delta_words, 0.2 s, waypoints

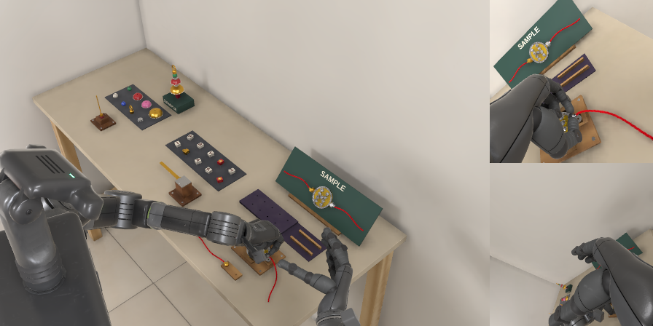R 83 882 706, -63 -17 76, 76 5 64, 96, tips 15 -12 123, 21 106 124, 4 106 125, -13 107 122, -28 104 102. L 12 1203 945, 6 100 5, -76 8 -64, 1, tips 18 -34 107, 19 -56 109, 6 -44 68, -9 -41 61, -21 -40 55. Camera 1228, -3 68 73, 100 4 0

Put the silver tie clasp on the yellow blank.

R right 0 tipaway 0 L right 2 down 2 tipaway 0 close 1t501498498i500504499m500500500r500501500l500501500
